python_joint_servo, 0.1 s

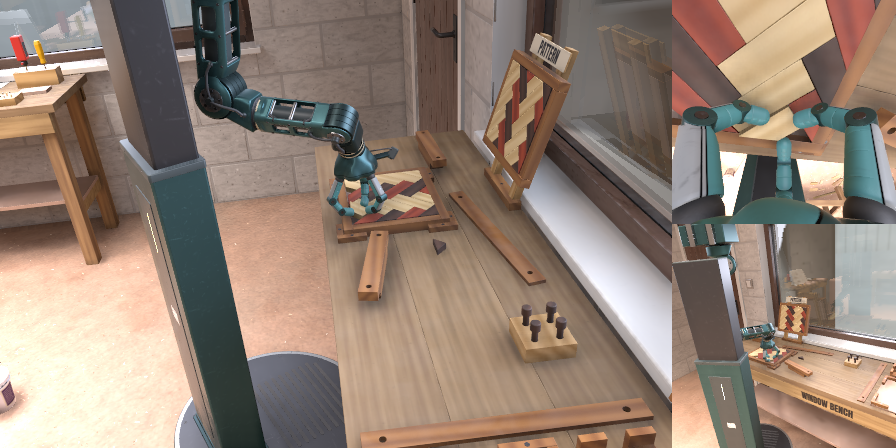R joints 49 -16 100 37 -86 79, 263 -117 827, 2 -9 -100, -67 -74 5, 33, tips 0 -27 137, 18 10 136, -24 14 137. Torso joints 824. Base. Camera -354 -1180 1479, 40 78 -48, 86 -50 -10
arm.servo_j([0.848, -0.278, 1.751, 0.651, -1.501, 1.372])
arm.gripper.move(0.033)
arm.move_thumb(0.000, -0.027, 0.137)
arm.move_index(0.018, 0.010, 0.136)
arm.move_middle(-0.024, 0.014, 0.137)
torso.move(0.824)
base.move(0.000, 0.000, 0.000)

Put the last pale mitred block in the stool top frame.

arm.servo_j([0.844, -0.275, 1.746, 0.651, -1.498, 1.374])
arm.gripper.move(0.018)
arm.move_thumb(0.000, -0.024, 0.135)
arm.move_index(0.017, 0.010, 0.135)
arm.move_middle(-0.019, 0.011, 0.134)
